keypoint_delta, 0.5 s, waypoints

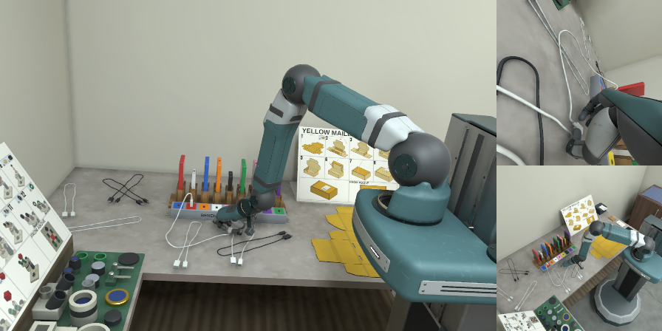R 6 708 1196, 11 91 41, -93 -5 37, 9, tips 17 30 106, 18 65 108, 6 43 74. Base. Camera 707, 4 37 93, 100 -10 0

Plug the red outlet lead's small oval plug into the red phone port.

R503500507504501498496500502t501499501i500499500m500500500 B500500500
